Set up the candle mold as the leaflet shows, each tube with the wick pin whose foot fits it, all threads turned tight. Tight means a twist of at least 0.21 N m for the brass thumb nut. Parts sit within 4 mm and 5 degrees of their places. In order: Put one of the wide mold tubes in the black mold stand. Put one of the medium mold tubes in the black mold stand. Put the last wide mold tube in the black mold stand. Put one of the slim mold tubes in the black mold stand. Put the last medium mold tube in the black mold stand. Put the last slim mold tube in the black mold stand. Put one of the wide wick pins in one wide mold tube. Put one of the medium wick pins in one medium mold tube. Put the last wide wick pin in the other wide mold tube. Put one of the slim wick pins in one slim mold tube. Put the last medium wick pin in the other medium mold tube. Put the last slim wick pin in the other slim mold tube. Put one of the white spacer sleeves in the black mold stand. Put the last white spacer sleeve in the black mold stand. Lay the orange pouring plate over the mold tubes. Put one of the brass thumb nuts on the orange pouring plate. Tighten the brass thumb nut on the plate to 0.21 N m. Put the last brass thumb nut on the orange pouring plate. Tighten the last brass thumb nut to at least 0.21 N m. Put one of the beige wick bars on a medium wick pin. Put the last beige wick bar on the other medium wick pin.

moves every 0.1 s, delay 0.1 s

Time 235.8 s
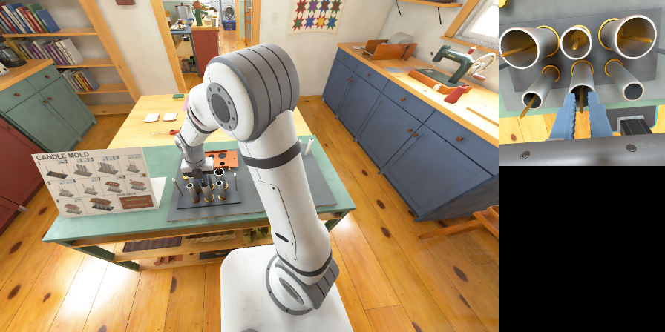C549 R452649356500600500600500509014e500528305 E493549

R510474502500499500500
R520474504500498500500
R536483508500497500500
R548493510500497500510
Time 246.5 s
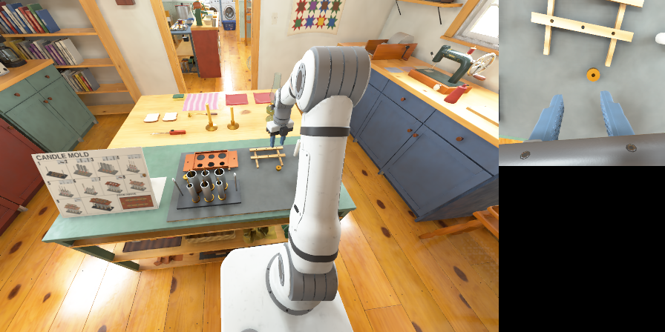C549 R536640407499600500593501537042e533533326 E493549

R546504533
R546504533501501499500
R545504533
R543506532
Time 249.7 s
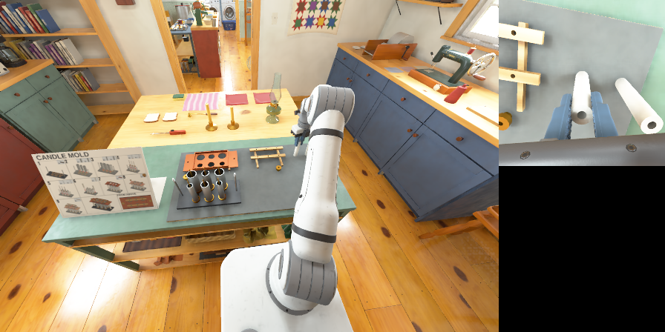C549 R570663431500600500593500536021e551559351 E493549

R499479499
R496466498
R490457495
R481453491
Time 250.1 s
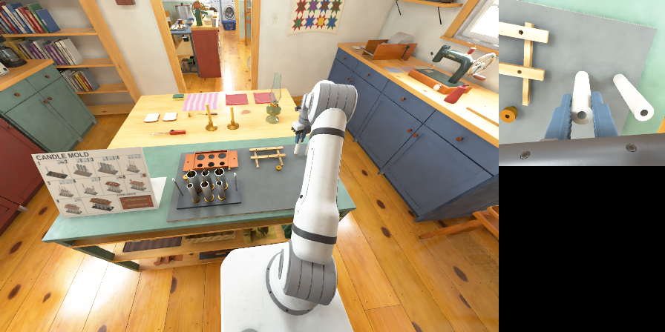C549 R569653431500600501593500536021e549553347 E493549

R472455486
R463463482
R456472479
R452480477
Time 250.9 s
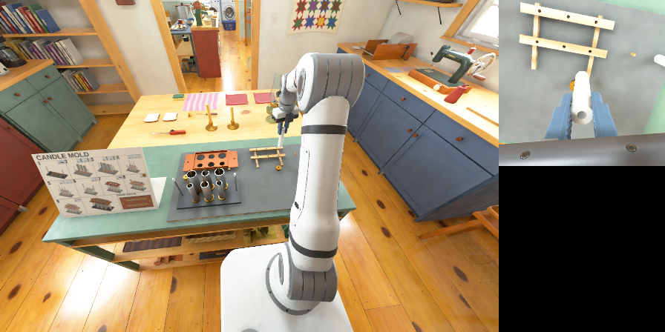C549 R535630415500600501593499536020e532534328 E493549

R449488476
R449489476
R449489475499501501500
R449489475
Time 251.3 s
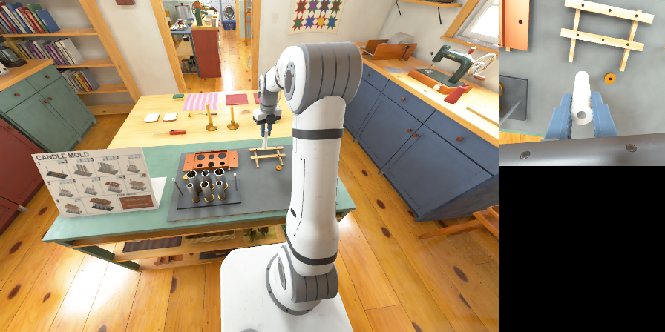C549 R514626405500600500593499536020e525529319 E493549

R449488476
R449488476500500500500
R449489476
R449489475
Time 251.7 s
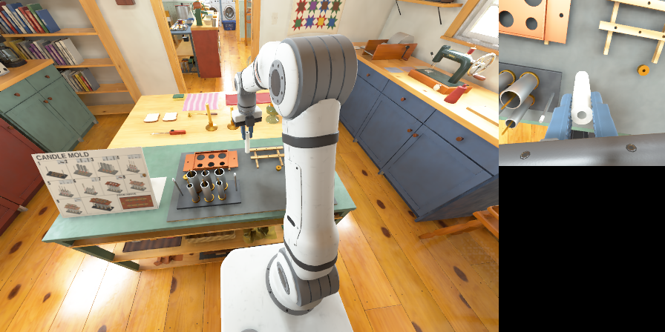C549 R493621395501600500594499535020e518526312 E493549

R449489475
R449489476
R449489476
R449489476
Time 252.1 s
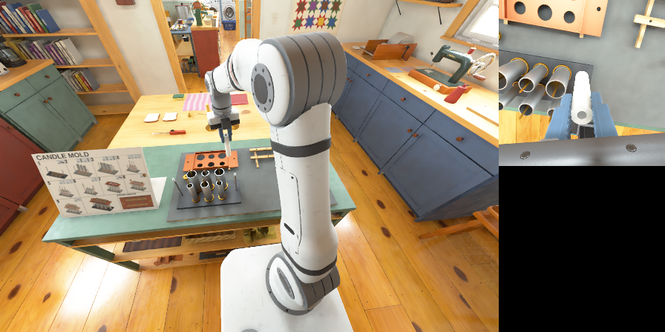C549 R471616385501600500594499535020e512526308 E493549

R450488476
R450489476
R449489476500501501500
R449489476
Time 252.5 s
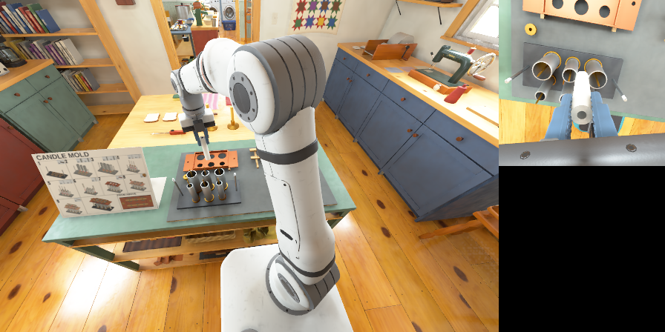C549 R450612375501600500594499535020e504527305 E493549

R449489475
R449492476
R451498476
R460512481
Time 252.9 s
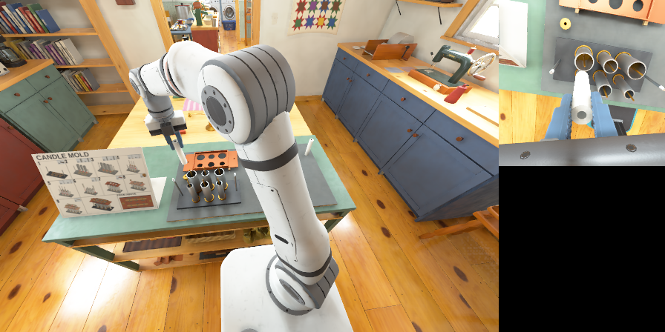C549 R429608365500600501594500534020e495530304 E493549

R472525486
R485527493
R494521497
R499511500
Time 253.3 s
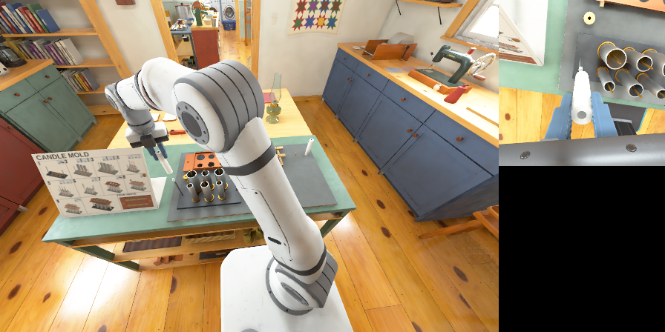C549 R419617360500600500594500534020e489533305 E493549

hold
hold
hold
hold
hold
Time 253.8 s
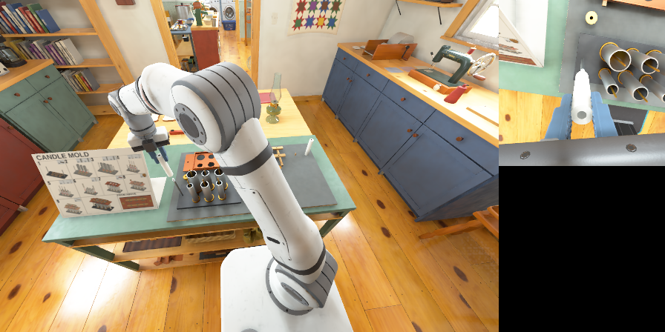C549 R419619360500600500594500534020e489533305 E493549

R501508499
R501515499
R501517500
R500514500
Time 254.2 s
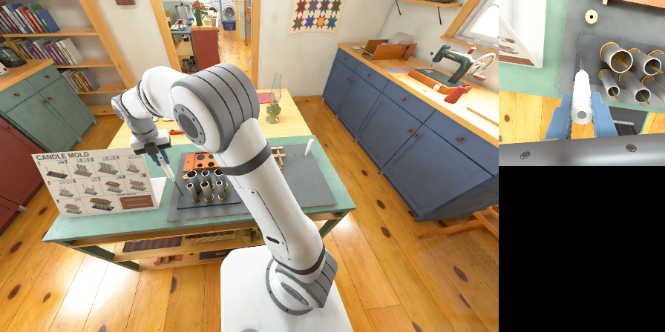C549 R419623360500600500594500534020e488534306 E493549

R500514500
R500515500
R500517500
R500516500
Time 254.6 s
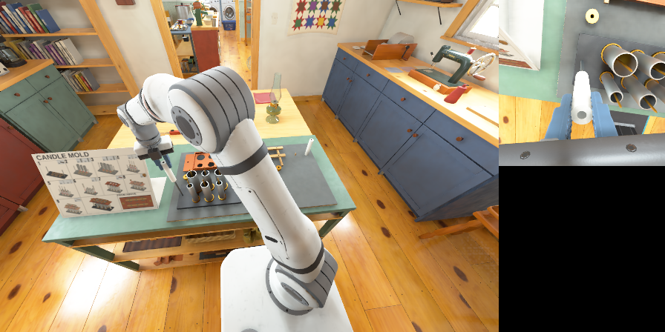C549 R419630360500600500594500534020e486535307 E493549

R500510499
hold
hold
hold
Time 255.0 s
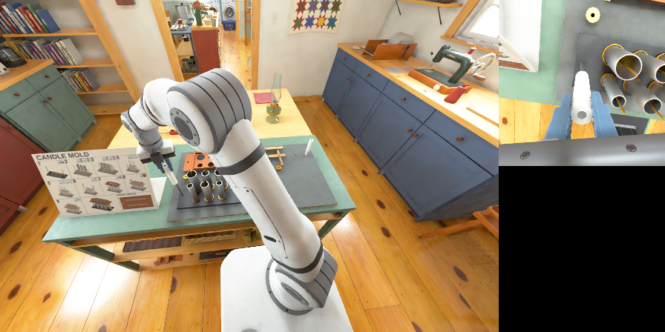C549 R419633360500600500594500534020e486536308 E493549

R500509500
R500518500
R500525500
R500527500
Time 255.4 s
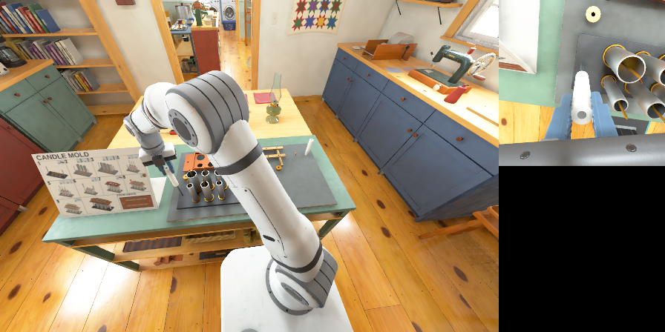C549 R419639360500600500594500534020e484538309 E493549

R501528500
R501528500
R500527500
R500527500
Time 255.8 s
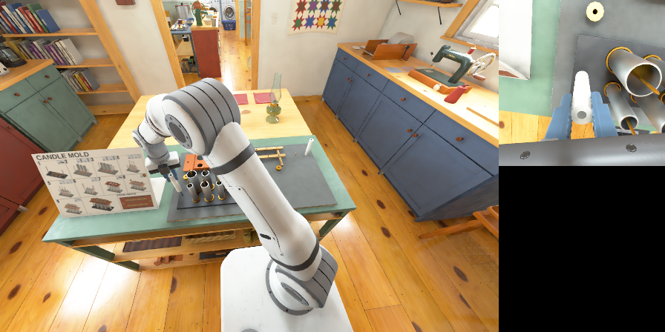C549 R419651360500600500594500534020e480541312 E493549

R500523500
R500517500
R500511500
R500508500
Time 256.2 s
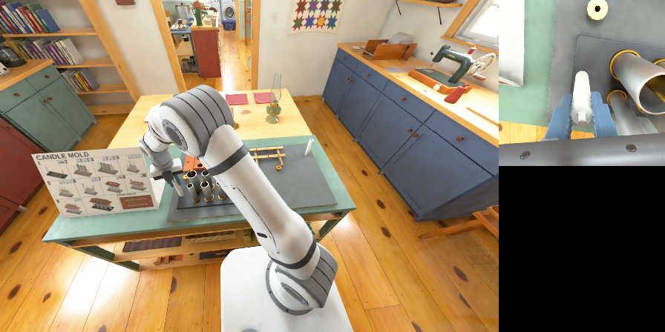C549 R419659360500600500594500534020e478544314 E493549

R500505500
hold
hold
R500500499500500500510
R500500500500500500509
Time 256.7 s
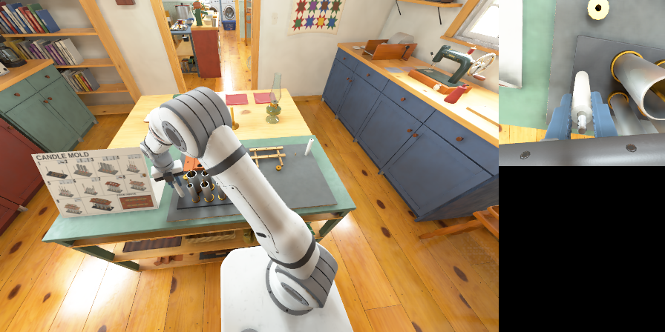C549 R419660360500600500594500534020e477545314 E493549

hold
hold
hold
hold
R500490499
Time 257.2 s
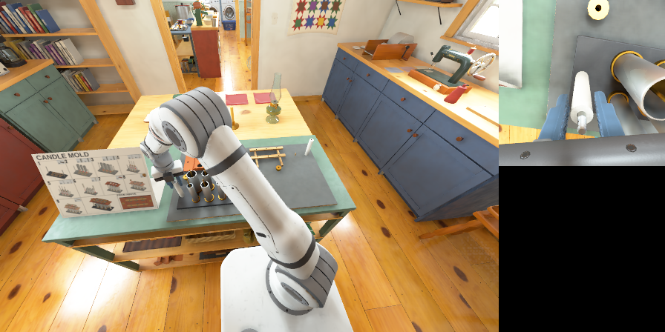C549 R419660360500600500594500534029e477545314 E493549

R500479499
R501464500
R503455501
R512452506
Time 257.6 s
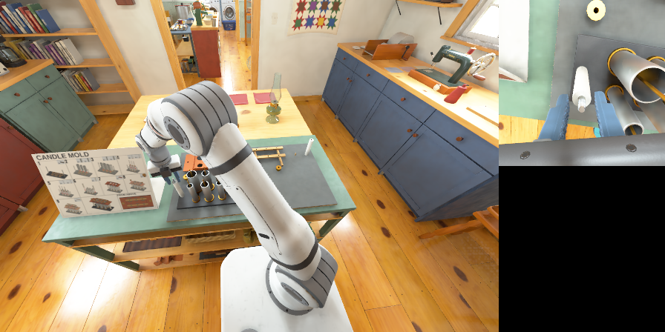C549 R419650360500600501594500534029e480542312 E493549

R524457511500501500513
R539472517
R549488521500501499500
R553499523500501499500
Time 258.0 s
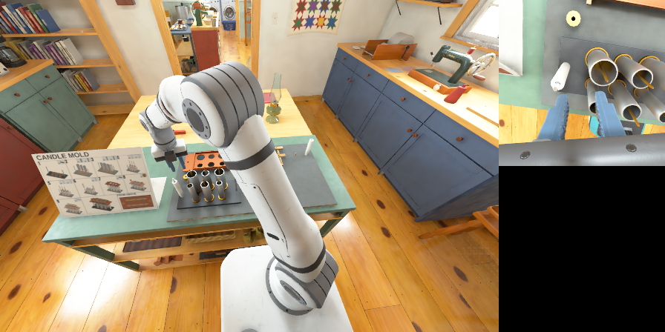C549 R434635367500600501594500533040e493533309 E493549

R553502523500502500500
R553503523500502500500
R553503523
R553503524500501499500
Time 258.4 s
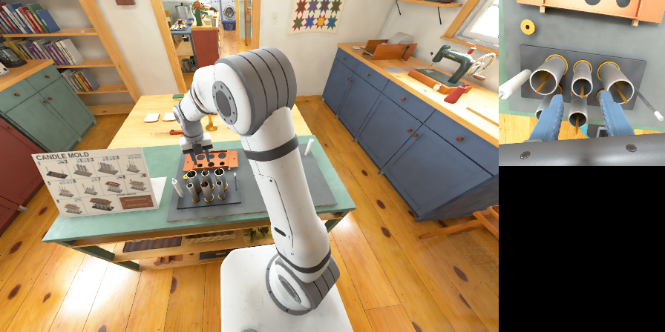C549 R453636375499600500595501531042e501530311 E493549

R553502524500502499500
R553503523
R553503523500502500500
R553502523
